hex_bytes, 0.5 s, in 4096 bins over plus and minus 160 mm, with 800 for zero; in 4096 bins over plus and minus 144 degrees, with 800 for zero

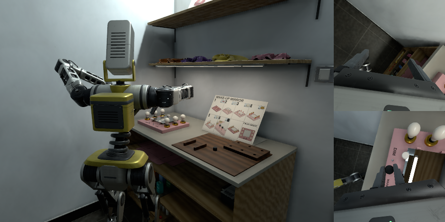R -118 358 1526, -47 85 23, 46 1 89, 22. L -467 324 1377, -30 94 16, 48 0 88, 110. Base. Camera 493, 0 22 97, 100 1 0

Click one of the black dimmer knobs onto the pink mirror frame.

7EF871B8580A7FF7ECFFF800800800800800800000800800800
